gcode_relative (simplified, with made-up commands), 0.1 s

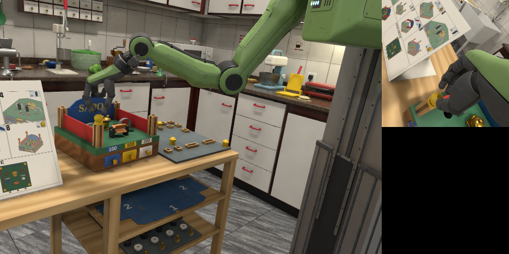R 617 -255 998, 3 -1 -100, 96 -27 3, 15, tips 15 31 124, 24 63 125, 6 61 125, -10 40 66. Base. Camera 600 642 1225, -28 -92 -28, -96 25 12

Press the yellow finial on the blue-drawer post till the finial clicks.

G91 G1 X-0.9 Y0.3 Z-0.4 A0.1 B0.1 C-0.5 S8.9
M100 (thumb) 0.0 1.0 0.0
M100 (middle) 0.0 -1.3 0.0
